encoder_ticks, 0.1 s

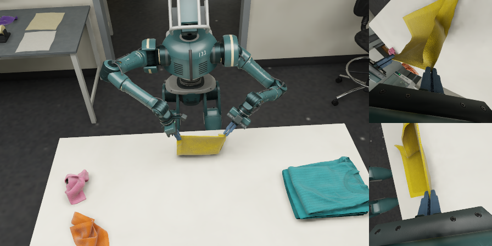R joints 114 32 -122 99 -58 53 -39, 469 -77 969, 0 35 -94, 100 0 0, 3. L joints 34 49 -27 117 79 -73 -161, 464 157 977, 33 -63 -71, 50 75 -43, 3. Torso joints 386. Base. Camera 1670 -32 2281, -70 -1 -71, 3 100 -4
3347,2412,660,3173,1390,2651,1606,3,2440,2611,1742,3381,2952,1215,218,3,386,0,0,2048

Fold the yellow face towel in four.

3309,2394,663,3120,1387,2648,1575,0,2439,2589,1724,3339,2924,1233,202,1,386,0,0,2048
